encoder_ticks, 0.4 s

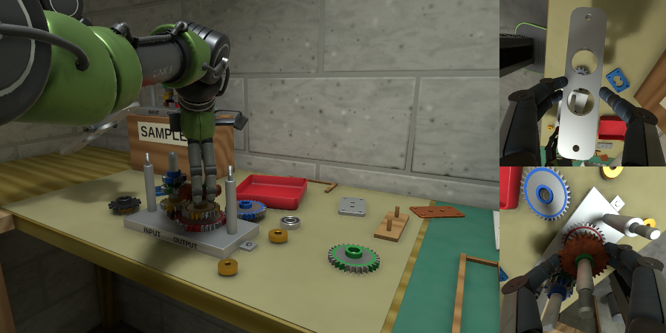R joints -15 -11 108 22 -64 145, 434 -89 91, 0 0 -100, -69 -72 1, 64, tips 0 -41 145, 12 38 146, -12 43 147. L joints -10 -12 126 -11 -77 -161, 433 176 189, -2 -4 -100, 98 17 -3, 47, tips 0 32 145, 12 -30 146, -12 -34 146. Torso joints 792. Base. Camera -14 -484 286, 81 53 -26, 54 -84 -2
1877,1928,3277,2294,1325,3697,64,0,-41,145,12,38,146,-12,43,147,1938,1915,3481,1924,1171,221,47,0,32,145,12,-30,146,-12,-34,146,792,0,0,2048

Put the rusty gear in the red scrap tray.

1878,1932,3354,2282,1252,3728,50,0,-2,132,12,9,139,-12,6,138,1937,1914,3483,1923,1171,221,32,0,6,137,12,-14,141,-12,-7,138,793,0,0,2048
